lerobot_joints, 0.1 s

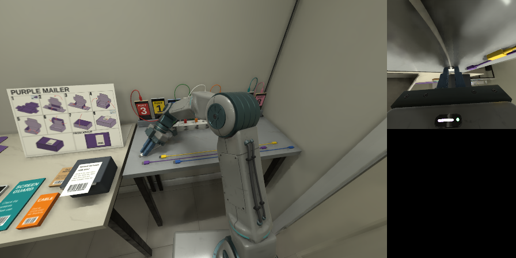R joints -10 29 22 95 41 74 63, 422 360 16, -49 59 -64, -77 -64 0, 14. Torso joints 220. Head -2 38. Camera 10 147 464, 79 -3 -61, -3 -100 0
{"j1.pos": -9.8, "j2.pos": 28.5, "j3.pos": 21.7, "j4.pos": 94.6, "j5.pos": 40.8, "j6.pos": 74.1, "j7.pos": 63.1, "grip.pos": 13, "t1.pos": 219.7, "pan.pos": -1.9, "tilt.pos": 37.8}

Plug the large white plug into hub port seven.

{"j1.pos": -10.1, "j2.pos": 27.0, "j3.pos": 21.5, "j4.pos": 93.7, "j5.pos": 39.4, "j6.pos": 74.9, "j7.pos": 63.8, "grip.pos": 0, "t1.pos": 219.7, "pan.pos": -1.9, "tilt.pos": 37.8}
